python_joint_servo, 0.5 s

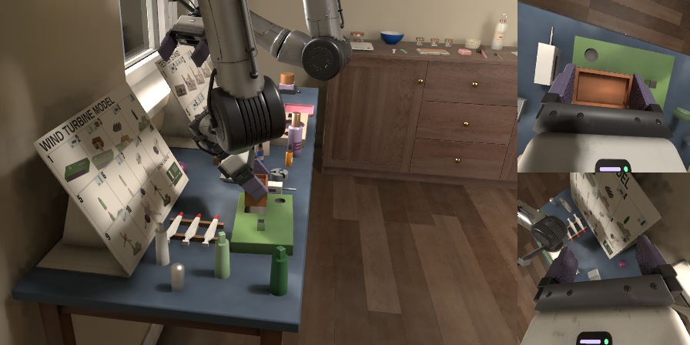R joints -19 2 4 132 53 -100 113, 281 -133 333, 13 75 -65, 99 -17 0, 94. L joints -18 4 -48 87 26 -89 64, 28 -37 86, -61 -21 -76, -33 94 0, 80. Torso joints 732. Base. Camera -332 881 581, 33 -84 -43, -92 -38 3
right.servo_j([-0.331, 0.032, 0.078, 2.304, 0.931, -1.738, 1.968])
right.gripper.move(0.094)
left.servo_j([-0.309, 0.064, -0.834, 1.512, 0.455, -1.552, 1.110])
left.gripper.move(0.080)
torso.move(0.732)
base.move(0.000, 0.000, 0.000)

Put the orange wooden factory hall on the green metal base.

left.servo_j([-0.302, 0.060, -0.832, 1.484, 0.456, -1.534, 1.097])
left.gripper.move(0.070)
